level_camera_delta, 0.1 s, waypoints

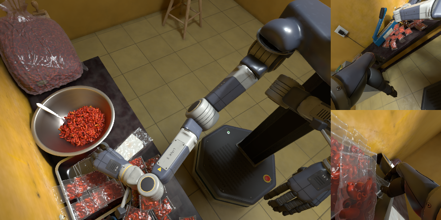R -181 732 207, -43 80 42, -78 -56 28, 10, tips 15 31 124, 15 67 126, 6 44 74, -10 40 66, -22 40 59. L 380 592 102, 0 100 0, 84 0 54, 96, tips 15 12 123, 21 -106 124, 4 -106 125, -13 -107 122, -28 -104 102. Camera 1520, 6 86 50, 100 -7 0

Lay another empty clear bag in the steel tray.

R500499500500500500502t500497500i501497499m500500500r500500500l500499501 L499500501500500500500
